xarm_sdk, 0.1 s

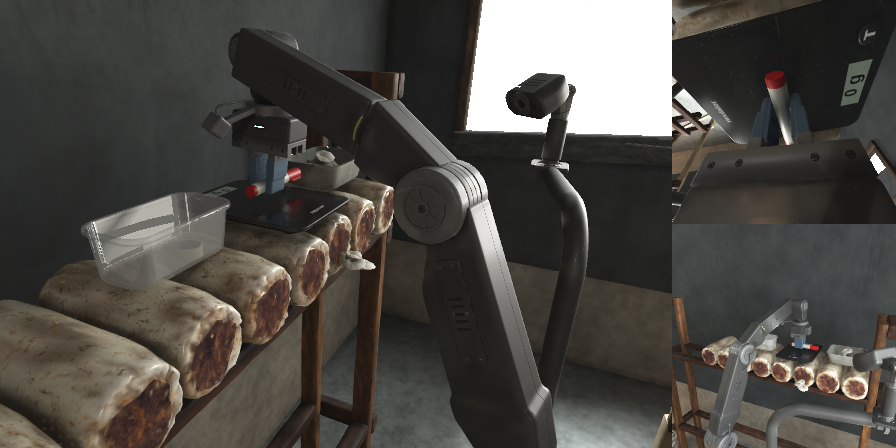R 405 -148 155, 7 0 -100, 100 -1 7, 17. Camera 33 425 342, 38 -86 -35, -91 -42 3
arm.set_servo_cartesian([405.4, -147.8, 155.1, 175.9, -0.1, 89.6])
arm.set_gripper_position(152)

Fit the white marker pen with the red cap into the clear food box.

arm.set_servo_cartesian([411.5, -117.3, 183.0, 173.8, 0.2, 91.6])
arm.set_gripper_position(122)
